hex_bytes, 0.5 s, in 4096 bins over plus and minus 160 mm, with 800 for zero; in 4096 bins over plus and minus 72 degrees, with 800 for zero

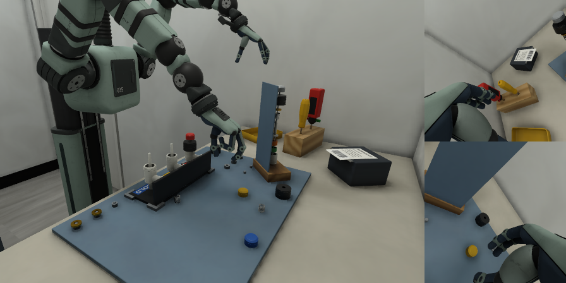R 39 240 565, 0 100 0, 92 0 -39, 35, tips 12 15 105, 20 64 106, 5 62 105, -8 34 55. L 139 33 929, 0 100 0, -96 0 27, 81, tips 13 10 103, 18 -89 104, 3 -89 105, -11 -90 102. Base. Camera 352, 1 34 94, 100 -2 0

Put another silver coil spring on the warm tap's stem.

60AC10A988048066E09FC8008088008007F18007FF7E27FF8007F37FD8047FD801800800800000800800800800800800800800800800800800800800800
